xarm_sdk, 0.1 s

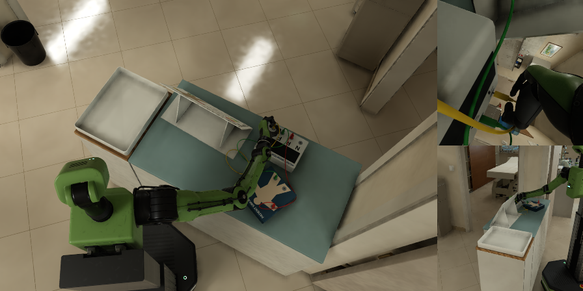R 527 -678 935, 47 -83 -30, 88 48 3, 7, tips 18 31 107, 18 63 108, 6 44 70, -10 40 65. Base. Camera -233 -281 2526, 39 -7 -92, -9 -100 3
arm.set_servo_cartesian([526.9, -678.5, 935.5, 175.0, 72.7, 114.0])
arm.set_gripper_position(62)
arm.move_thumb(18.2, 31.4, 106.9)
arm.move_index(18.1, 62.8, 107.8)
arm.move_middle(6.3, 44.1, 70.0)
arm.move_ring(-10.0, 40.5, 65.2)
base.move(0.0, 0.0, 0.0)

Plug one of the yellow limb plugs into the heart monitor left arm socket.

arm.set_servo_cartesian([525.5, -677.8, 936.6, 174.8, 72.7, 114.2])
arm.set_gripper_position(52)
arm.move_thumb(17.5, 31.8, 106.3)
arm.move_index(17.7, 61.6, 107.6)
arm.move_middle(6.2, 44.2, 72.7)
arm.move_ring(-10.0, 40.5, 65.5)
base.move(0.1, 0.0, 0.0)
